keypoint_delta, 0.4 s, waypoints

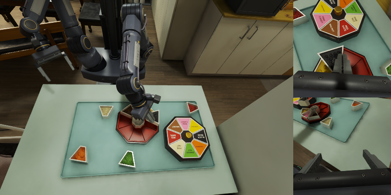R -371 567 475, 49 68 -54, -78 7 -62, 110. L 88 599 262, 50 84 -23, -43 1 -90, 2. Base. Camera 1479, 9 84 53, 99 -10 0

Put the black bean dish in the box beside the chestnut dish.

R500500500500500501500500500 L497503494502502509497502502 B500500500
